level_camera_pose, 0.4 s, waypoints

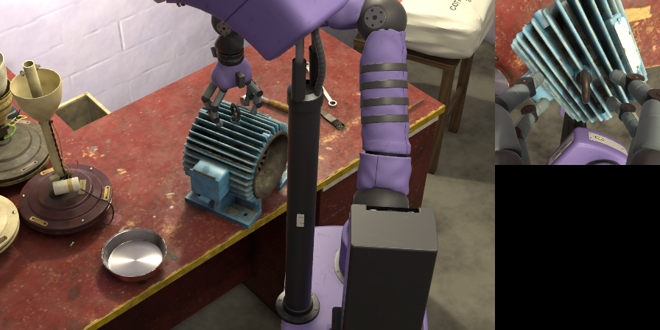R -58 1218 1498, 0 100 0, 88 0 48, 75, tips 18 -46 147, 18 45 147, -18 45 147, -18 -45 147. Camera 1485, -1 68 73, 100 2 0
R486804624500600500588500548075t500500500i500500500m500500500r500500500

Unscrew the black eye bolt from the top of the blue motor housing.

R480804618500600500588500548120t500479500i500522500m500522500r500478500
